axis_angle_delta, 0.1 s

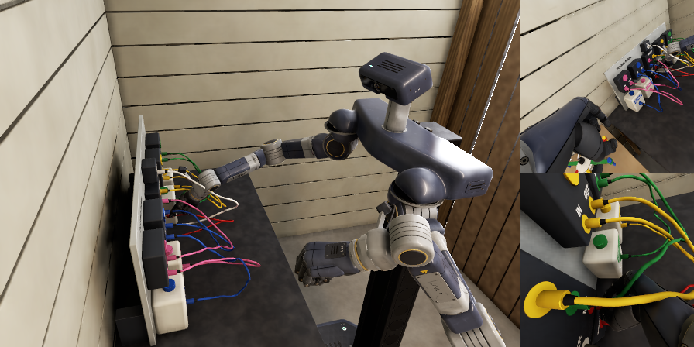R 689 -368 132, 73 21 -65, -11 -90 -43, 2, tips 13 35 124, 19 59 126, 7 45 63, -10 43 56, -22 42 51. L 406 343 441, 12 -25 -96, -88 43 -22, 12, tips 15 -28 124, 16 -66 125, 6 -44 75, -10 -40 66, -21 -39 59. Base. Camera 659 848 1014, -22 -83 -51, -97 25 2

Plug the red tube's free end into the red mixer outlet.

right position: 0.2 0.0 0.1; rotation: -0.02 -0.91 -0.41 1.3; gripper: 0.0; thumb: 0.5 2.6 -1.1; index: 0.2 -2.8 -1.3; middle: 0.0 0.0 0.1; ring: 0.0 0.0 0.0; little: 0.1 0.0 0.1
left position: 0.0 0.0 0.0; gripper: 1.2; thumb: 0.0 0.0 0.0; index: 0.0 0.0 0.0; middle: 0.0 0.0 0.0; ring: 0.0 0.0 -0.1; little: 0.1 0.0 -0.1
base: 0.0 0.0 0.0
